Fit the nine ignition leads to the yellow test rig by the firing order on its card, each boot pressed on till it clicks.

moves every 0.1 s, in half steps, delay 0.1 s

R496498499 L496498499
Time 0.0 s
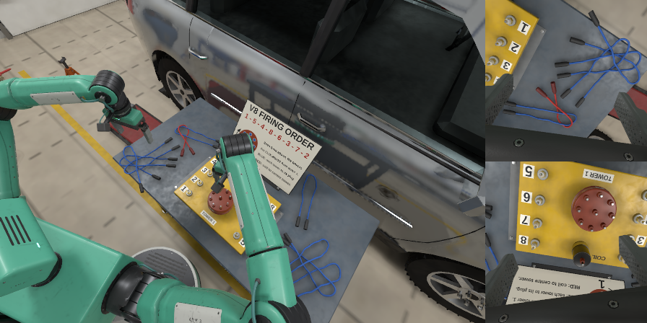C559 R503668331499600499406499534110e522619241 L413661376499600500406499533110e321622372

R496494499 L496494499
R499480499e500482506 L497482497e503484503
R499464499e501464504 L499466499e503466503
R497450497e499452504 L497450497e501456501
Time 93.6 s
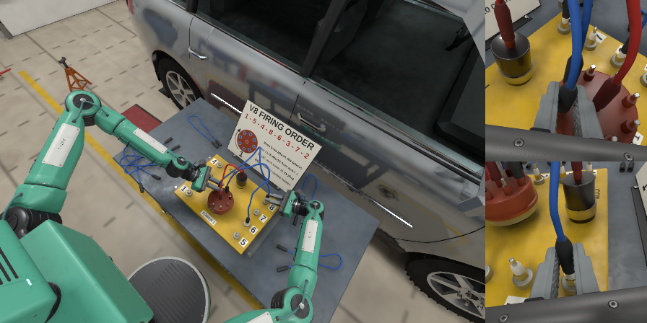C559 R539732350416536541543499590015e547690245 L491721355582556486482501402016e371645391

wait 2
R500512497 L497512500
R499502496 L497502500
R499498496 L499498498
R499494496 L499494498
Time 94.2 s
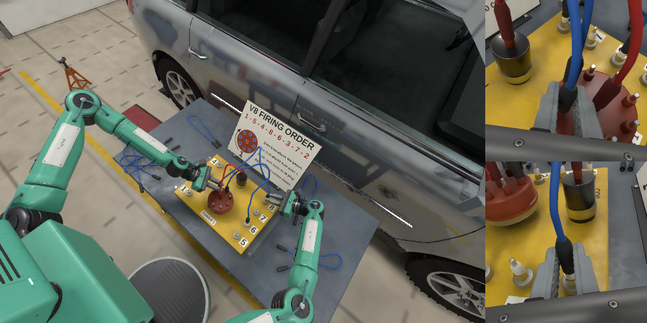C559 R539732350416536541543499590015e548690245 L491721355581557485482500402016e371643391

hold
hold
hold
R499494496500500500510 L497494500502500499510
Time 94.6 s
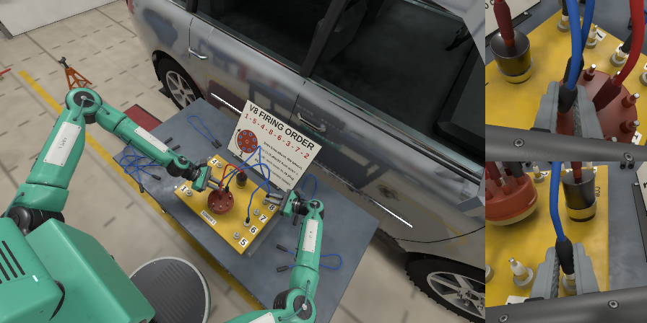C559 R539732350417538540543500590015e548689244 L491721355580558485482500402016e372641391

R499494496500500500507 L497494500502500499507
hold
hold
R502498499 L494498499
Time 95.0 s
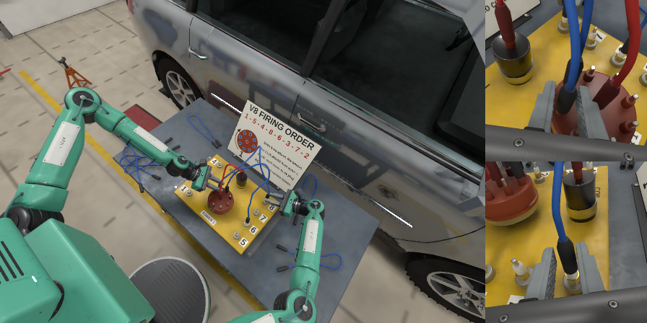C559 R539731350417538540543500590022e548689243 L491720355580558486482501402023e372641391

R515492493 L481488502
R528482484 L465476505498500501509
R536472478 L453464513496498498500
R539466475e505480509 L453460528489494496500
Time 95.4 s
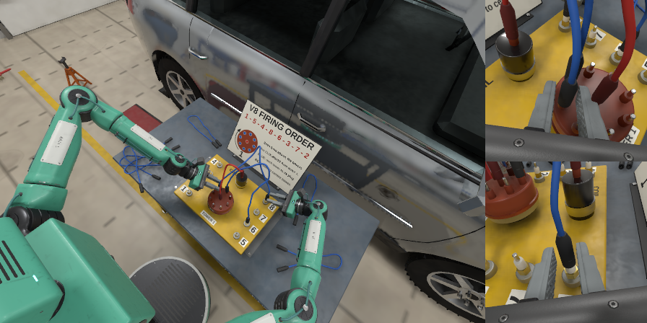C559 R542730349416538540543500590022e549688243 L488719356580558486482500402023e368638390

R533464480e504480507 L473466559471490493500
R525468487e502482509 L496476583454486494500
R513482494 L510494593444484502500
L517508593443484513500
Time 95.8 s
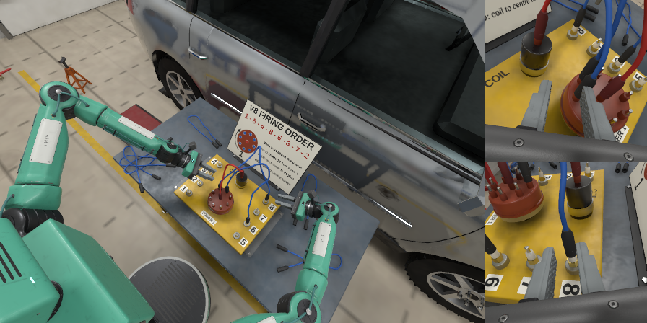C559 R550723345417538540543500590022e550684242 L482711367583552480489481402032e357635390

L514518589449484524500e587450483
L509524586454482533500e576478489
L504530583459478539500e560508497
L499532584463474543500e552520501
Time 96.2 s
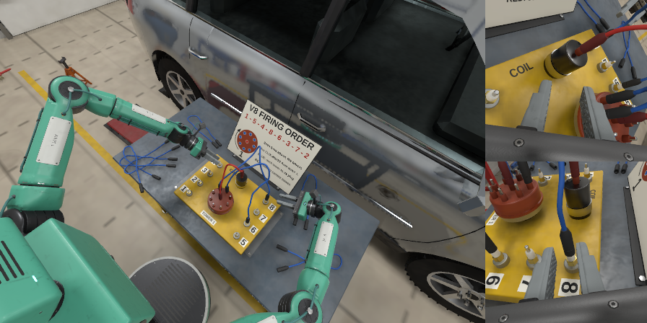C559 R551722345417538540543500590022e550683242 L485715387578555470506445416032e370627387

L497528581469470544500e552522501
L497524578470464543500e551524499
L496524573473460540500e548526499
L493520570475458539500e547526497
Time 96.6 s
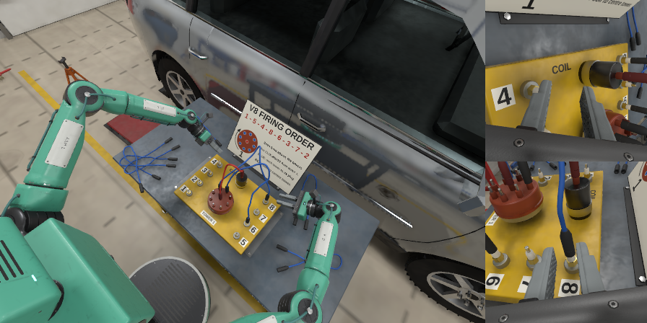C559 R551722345417538540543500590022e550683242 L485721405564570469541435436032e380630387

L491516567477456538500e547528497
L490514563478454536500e546530496
L487514557478454533500e544536497
L488512551477452532500e537544498
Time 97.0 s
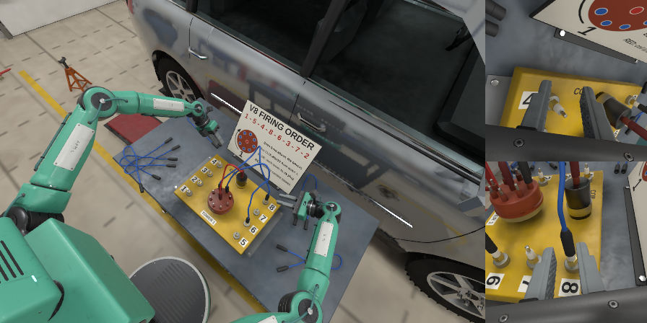C559 R551722345417538540543500590022e550683242 L484725418553581474571441462032e388635386

L485512548479450531500e531552503
L483514542477450529500e528558503
L481516537476450528500e528562500
L480520529476450528500e530568499
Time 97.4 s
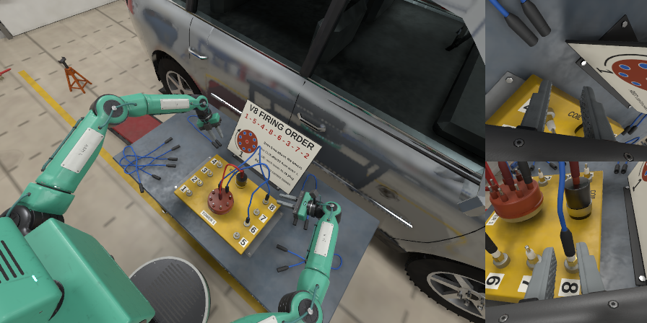C559 R551722345417538540543500590022e550683242 L482728429541588477590457499032e394643386

L481522524478448526500e528570500
L481526518476448525500e530576496
Re495506512 L480534511475450523500e535582489
L481542502477456522500e538584484
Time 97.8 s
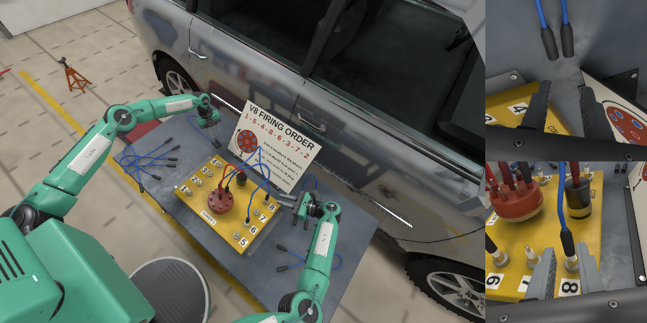C559 R551722345417538540543500590022e550683242 L478734436531591474588482543032e397656386

L485546497483468514500e536576483
L491542492489480509500e532562482
L494524492e527536486
hold
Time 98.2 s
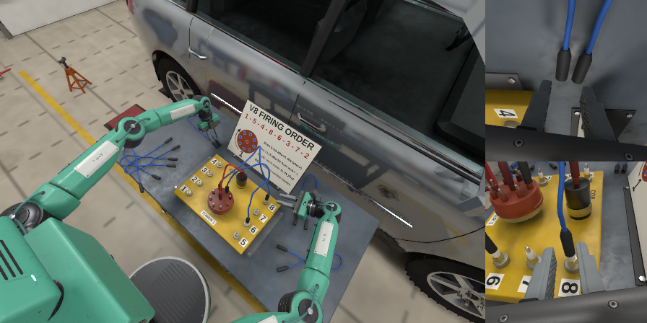C559 R551722345417538540543500590022e550683242 L476742437528591469577498564032e402669384

hold
hold
hold
hold
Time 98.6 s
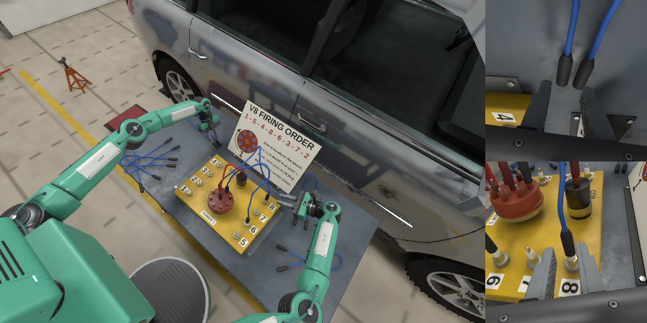C559 R551722345417538540543500590022e550684242 L475744437527591469575500566032e402670384

L496496493
L497496490
hold
hold
hold
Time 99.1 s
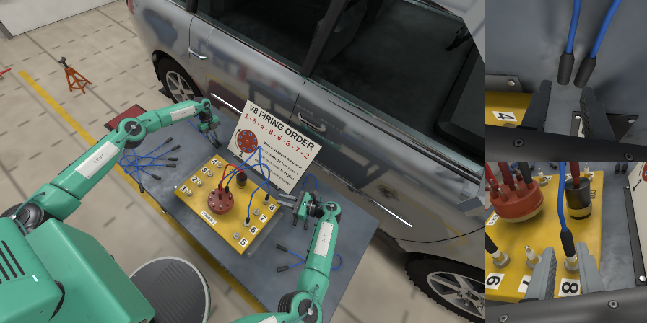C559 R551722345417538540543500590022e550684242 L476744436527591469576500565032e401669384

L489500499501498502500
L480506501504496505500
R496498498 L474514506505496503500
L475524505504496502500
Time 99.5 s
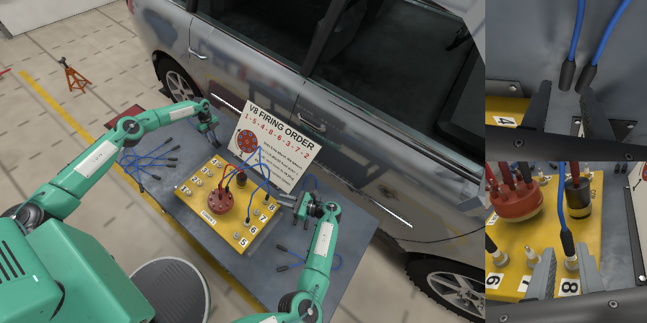C559 R551722345417538540543500590022e550684242 L473745437526592471574500567032e400668385

L477532503
L483536501
L489530499
L495520497
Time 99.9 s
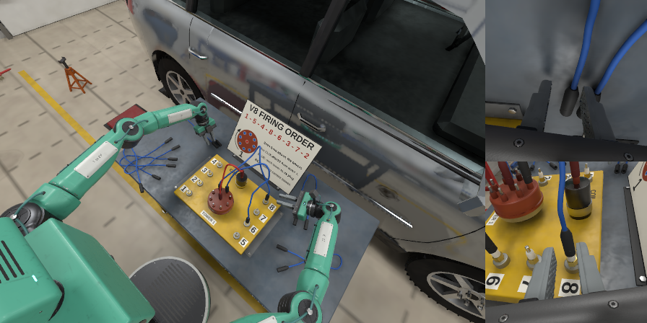C559 R551722345417538540543500590022e550684242 L470752439526593472573500568032e398671386

L503510497
L513504494
L520504486
L522504479500500500500
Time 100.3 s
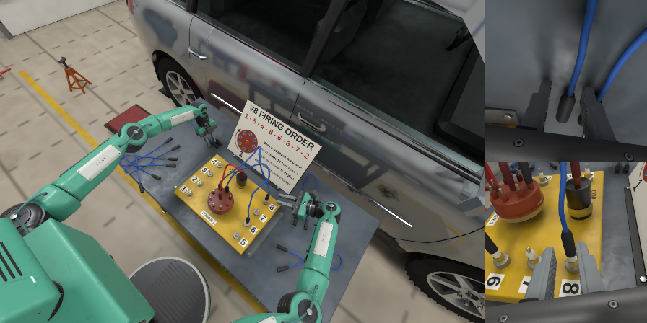C559 R550722345417538540543500590022e550684242 L471754439526593472573500568032e401675384

L522504474
L521504472
L515504477
L507504484499500498468
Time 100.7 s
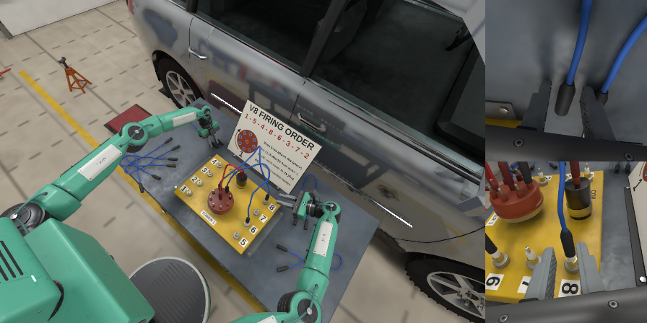C559 R550722345417538540543500590022e550684242 L474754437525593473574500568032e403674383

hold
hold
hold
R499496496 L499502493
R502486483 L499492493
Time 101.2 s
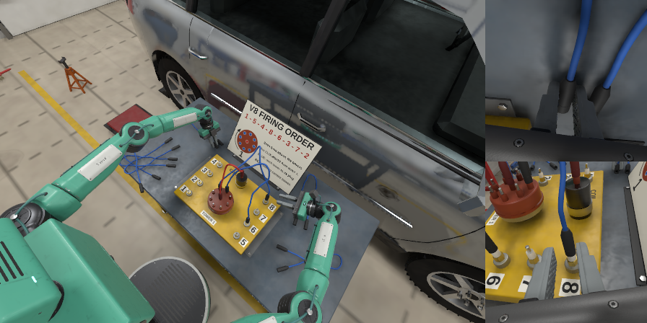C559 R551722345417538540543500590022e550684242 L475754435525593472574500568015e403674383

R504474468 L498478494500502500500
R497456446 L491448495504508502500
R485442429 L480422498507516505500
R473436421e521470410 L463404502512530508500
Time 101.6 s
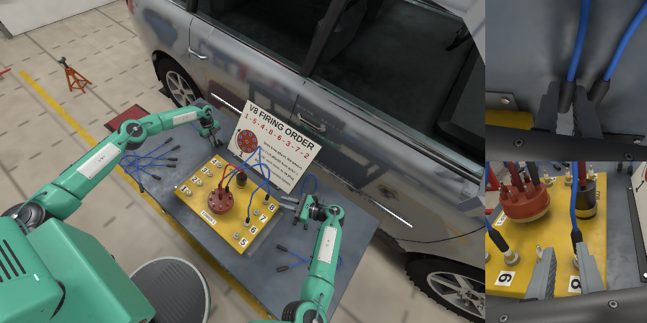C559 R551718339417538540544500590022e553682234 L475750435524593472575500566015e400669385

R466436424500500500524e517468414 L451396504516540510500e469430513
R458438431501502502500e510472414 L435390509519548510500
R451440437501506502500 L423390514520552509500
R441442445504510505500 L413392514524554506500e422428510
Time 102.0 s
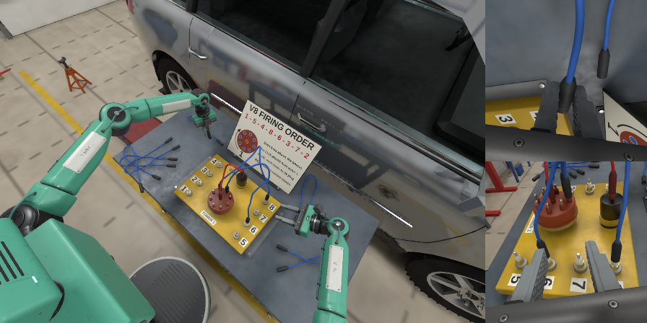C559 R546706325417538541544500590041e556675212 L468732436513597477588499548015e391652388

R432442450506514508500 L406390515525554502500e405436508
R421448461510518512500 L403388518524554501500
R414452475513518515500 L406388518524554498500
R409460490515518518500 L415390516525554495500
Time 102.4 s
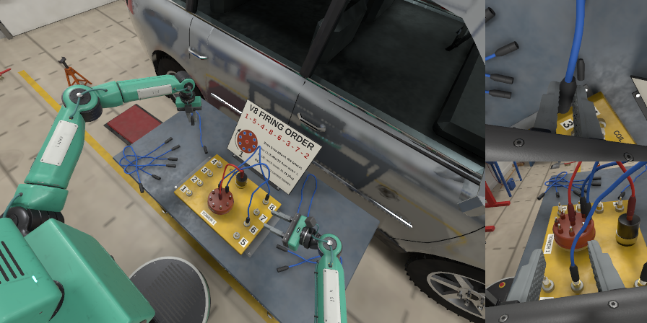C559 R531693313420531551554499584046e555672192 L447706440503600494600497504015e370636390

R408466501518518519500 L425392516523552494500
R405474511520518517500 L438390513523552494500
R406480518518518516500e496518495 L451390510524552491500
R405486527516518513500 L468388508524554488500
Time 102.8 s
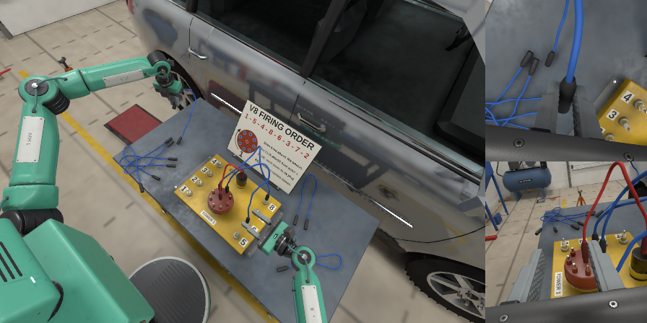C559 R511686313425514565565496576046e552674183 L431683444508599509594496465015e349627386

R406490531513516510500 L481388505523554487500e458480483
R409496534509516508500 L494388502521552485500e470482486
R411500537507516505500 L499388498520552483500e477486488
R412504541503516500500 L498388491520554481500
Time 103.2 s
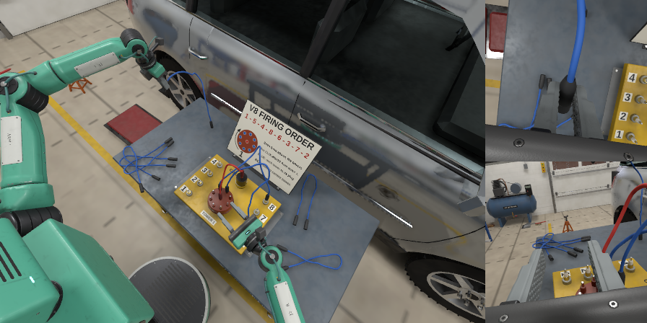C559 R492684319433502574574495567046e553680188 L426659445524595519572496431015e338623383

R412504544500516500500 L494390484519554479500
R412504544496516498500 L487404475518552478500
R413508546493516498500 L482422466516552476500
R416510549491516495500e505462628 L477444457514554473500
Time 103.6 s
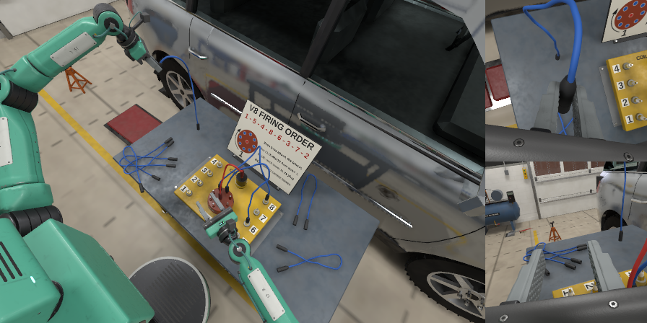C559 R475685327441501581581495559046e555681205 L426639443542589519544498410015e331623380

R416514549488514495500e494460637 L472464450510556471500
R417516548485514494500 L470478445505556472500
R417514548486514496500 L467484441504554473500
R419516549486516496500 L467486439501554473500
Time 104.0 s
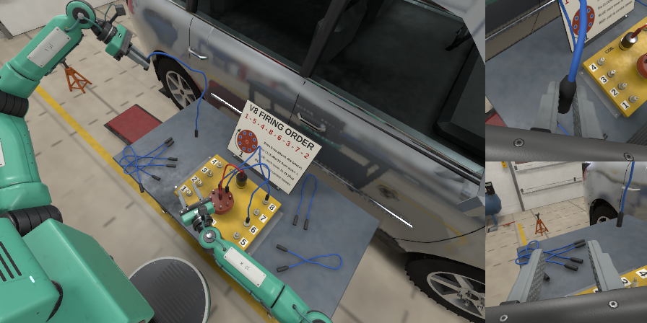C559 R455689339451511587587497549046e554672234 L420628433566575502501502400015e320630379

R419516549483516496500 L466486440497552474500e475528495
R420514548483514496500 L464486441495544478500
R420516548485514497500 L463488442496532485500
R422516547487516497500 L467490444496520493500
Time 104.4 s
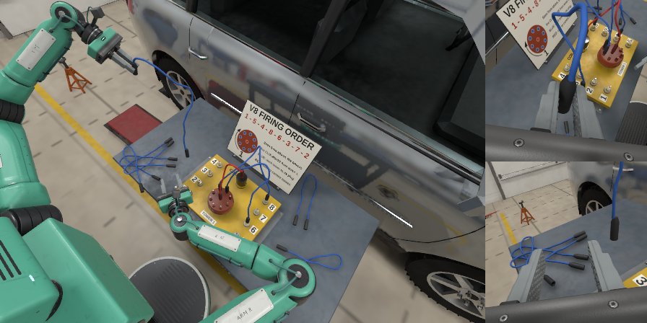C559 R440692349460521589591498541046e543666263 L413626423574563479469505405015e313637377

R426514546490516498500 L469490450497510497500
R443510534494516499500 L473490458499504498500
R461506522496514501500 L478492467
R482502510498510501500 L485494476
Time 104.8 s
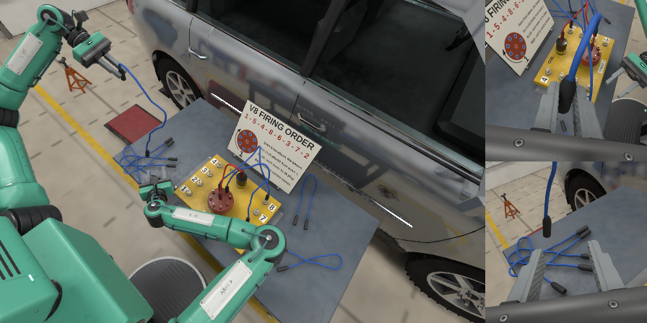C559 R423696361472530591596500529046e527666284 L405624412575559468457505410015e307641374

L493494482
hold
hold
L499498496
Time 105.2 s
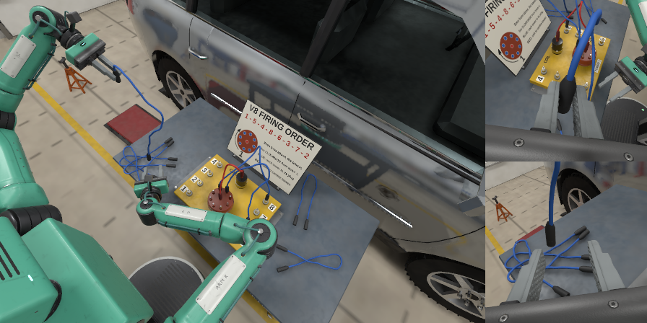C559 R420697362476531592597500525046e523667288 L403624409574559468457505410015e305642373

hold
hold
hold
R502498496 L503498497
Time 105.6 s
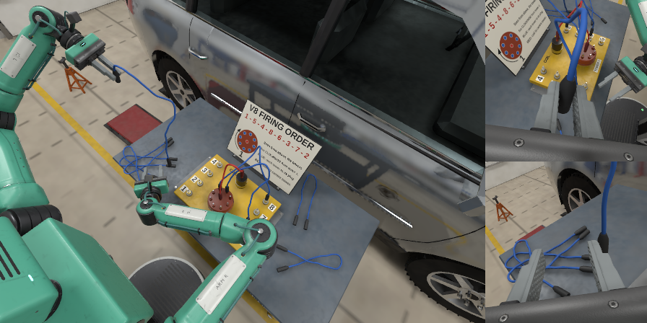C559 R420697363476531592597500525046e523667288 L402624409574559468457505410015e305642373

R503498495 L505498496
hold
L502496496
hold
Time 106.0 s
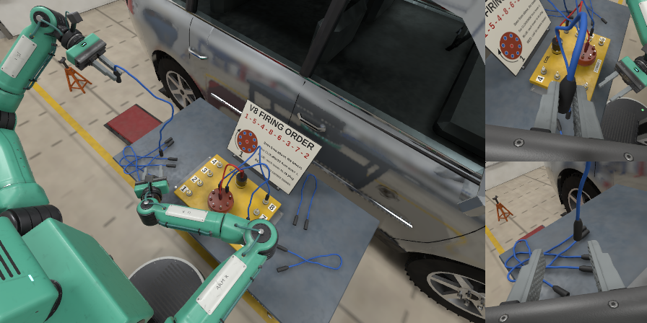C559 R421697362476531592597500525046e523667287 L403624409574559468457505410015e305642373

hold
hold
hold
hold
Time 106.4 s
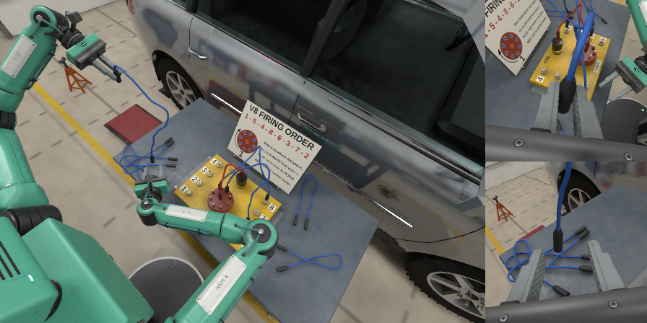C559 R421697362476531592597500525046e523667287 L403624409574559468457505410015e305642373

hold
hold
hold
hold
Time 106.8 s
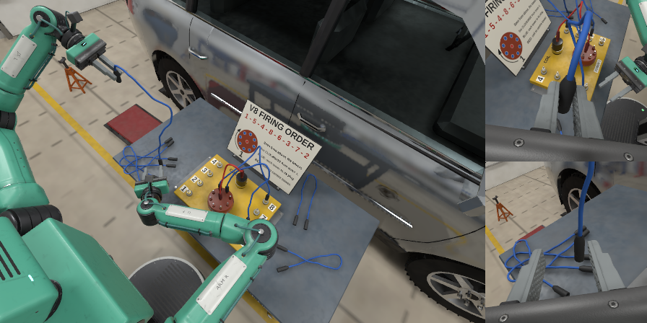C559 R421697362476531592597500525046e523667287 L403624409574559468457505410015e305642373

hold
hold
hold
hold
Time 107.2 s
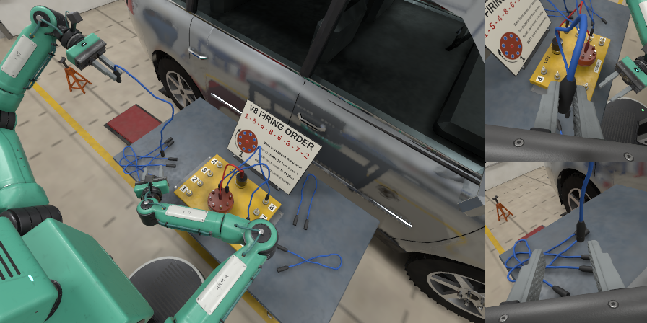C559 R421697362476531592597500525046e523667287 L403624409574559468457505410015e305642373

hold
hold
hold
hold
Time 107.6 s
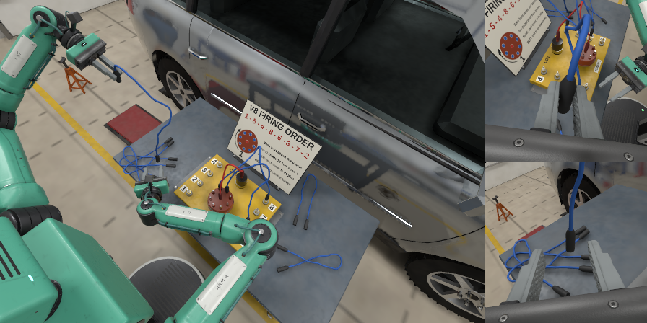C559 R421697362476531592597500525046e523667287 L403624409574559468457505410015e305642373

hold
hold
hold
hold
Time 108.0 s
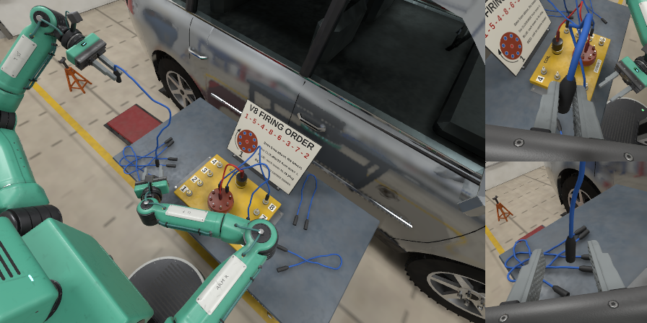C559 R421697362476531592597500525046e523667287 L403624409574559468457505410015e305642373

hold
hold
hold
hold
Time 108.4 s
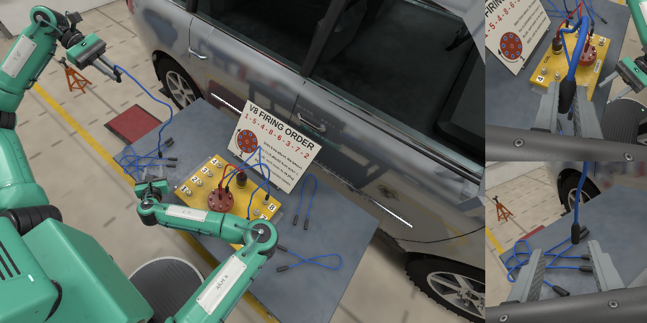C559 R421697362476531592597500525046e523667287 L403624409574559468457505410015e305642373

hold
hold
hold
hold
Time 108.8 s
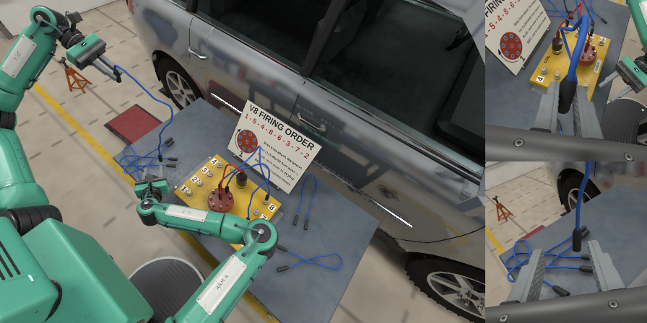C559 R421697362476531592597500525046e523667287 L403624409574559468457505410015e305642373

hold
hold
hold
hold
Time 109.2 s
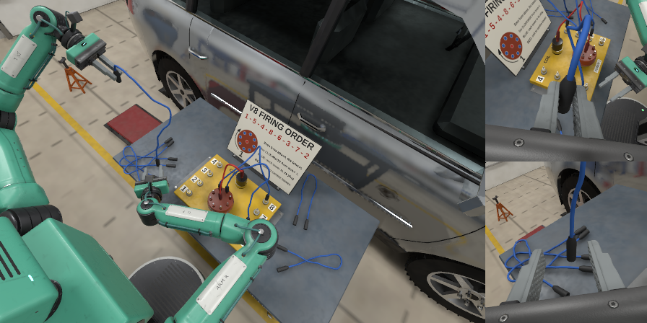C559 R421697362476531592597500525046e523667287 L403624409574559468457505410015e305642373

hold
hold
hold
hold
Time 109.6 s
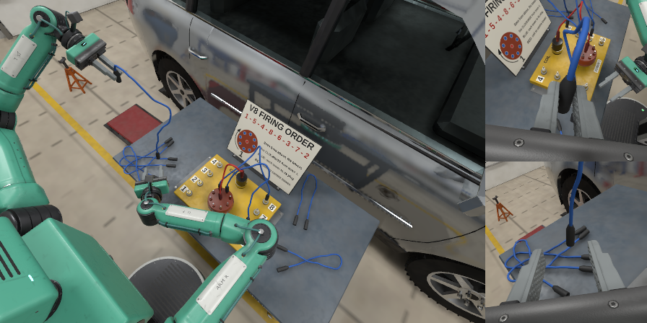C559 R421697362476531592597500525046e523667287 L403624409574559468457505410015e305642373

hold
hold
hold
hold
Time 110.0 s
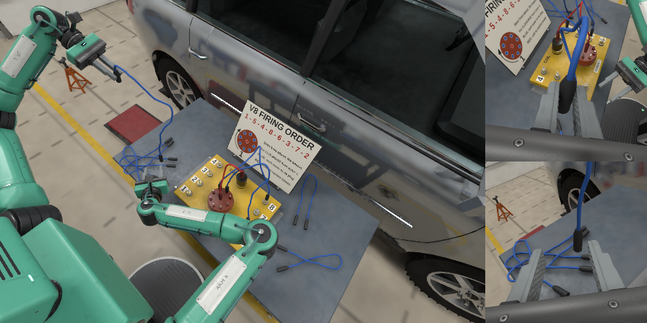C559 R421697362476531592597500525046e523667287 L403624409574559468457505410015e305642373

hold
hold
hold
hold
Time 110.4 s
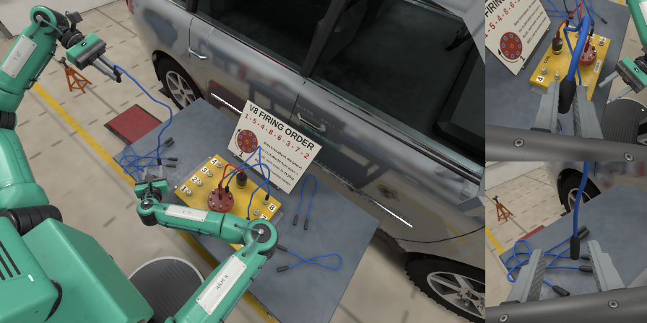C559 R421697362476531592597500525046e523667287 L403624409574559468457505410015e305642373

hold
hold
hold
hold
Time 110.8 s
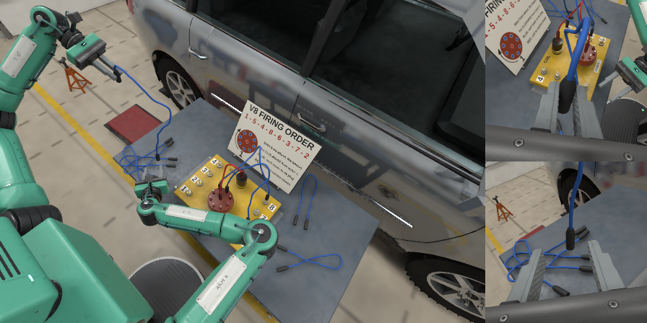C559 R421697362476531592597500525046e523667287 L403624409574559468457505410015e305642373

hold
hold
hold
hold
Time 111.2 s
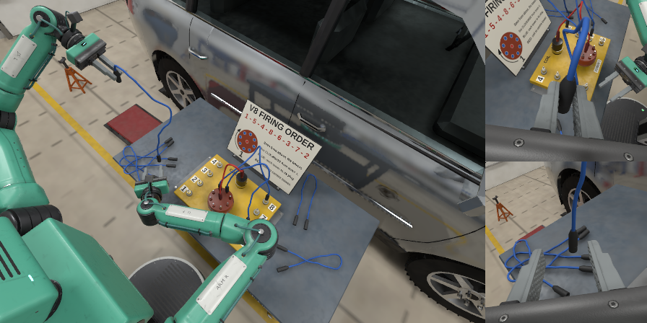C559 R421697362476531592597500525046e523667287 L403624409574559468457505410015e305642373

hold
hold
R499508506493500501500
R498520517484502503500
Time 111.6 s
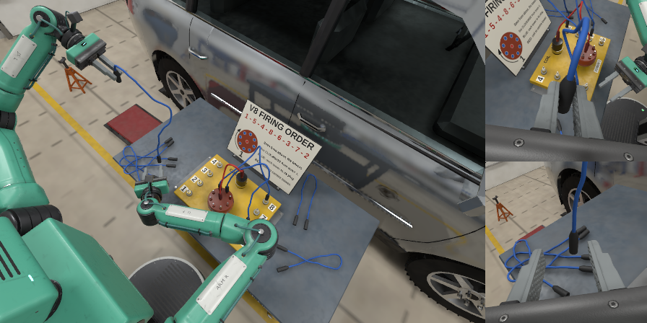C559 R421697362476531592597500525046e523667287 L403624409574559468457505410015e305642373

R498538533474502506500
R497554544465504508500
R493560558465502508500
R485554564471500509500
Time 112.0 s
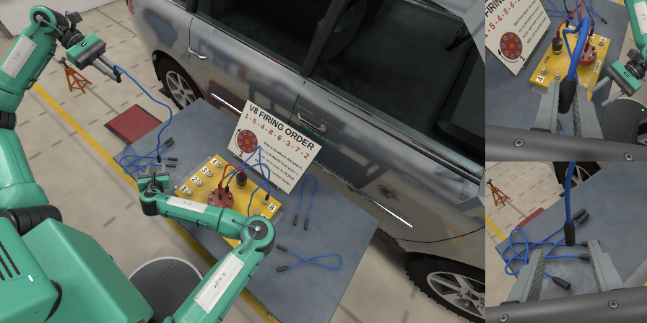C559 R420703368476543587597507523046e520666290 L403624409574559468457505410015e305642373

R484538560484500506500
R485524548
R487516537
R492512528
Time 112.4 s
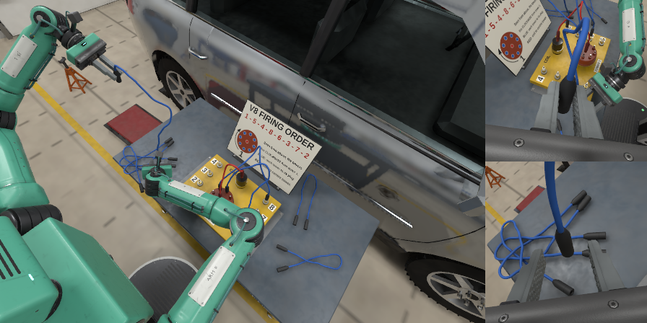C559 R417714382474556579597515521046e513666296 L403624409574559468457505410015e305642373

R496506514
R498502504500500500460
R499498498500500500460
R500498497500500500466
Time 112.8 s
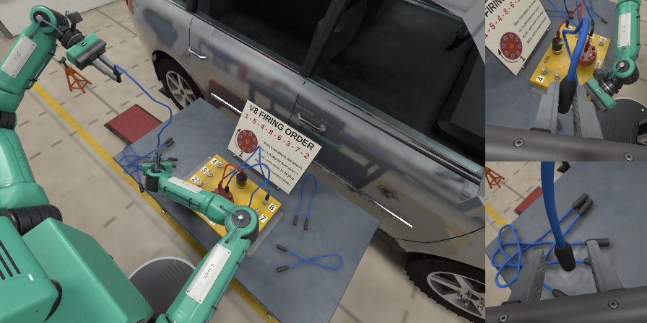C559 R416716387474556579597515521034e510667297 L403624409574559468457505410015e305642373

hold
hold
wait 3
R505480493 L512512495499502498500
R511464488500502500500 L525528495
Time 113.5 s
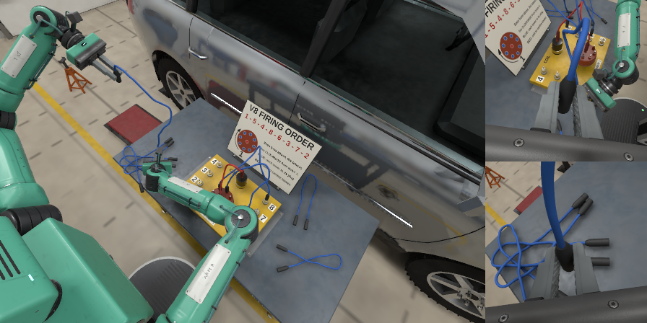C559 R416716387474556579597515521015e510667297 L403624409574559468457505410015e305642373

R529460481502510499500 L542548494497504497500
R544466474502516499500 L553562492498506494500
R553476467500520497500 L562574493496508493500e515508511
R556484464499522496500 L565578493496508495500
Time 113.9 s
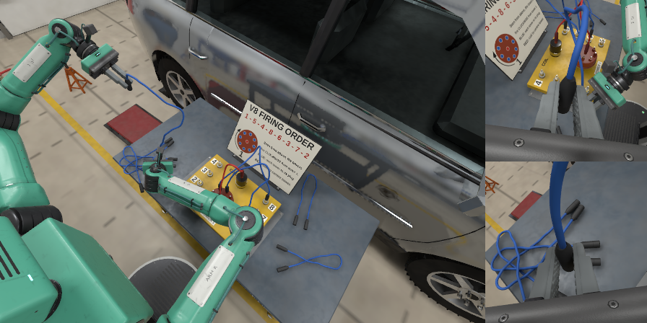C559 R421709384480556580598515515015e514663295 L411633409575556465454505411015e306644375

R555490463500522497500 L565578493496506495500
R555494463500520497500 L566578492496506495500
R555498460500520497500 L565578493498506494500
R557498458499520496500 L565578493498506494500
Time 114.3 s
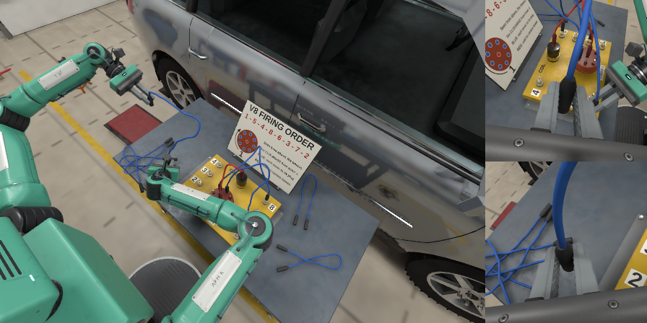C559 R433707376493556582599512499015e520661291 L425651408575552459450503414015e311646378

R555498460497520497500 L566580492496506495500
R555498460497520497500 L566580492496506495500e547512526
R555500460499520496500 L565578493496504495500e554512528
R554500458499520496500 L565578493497504497500e556520527
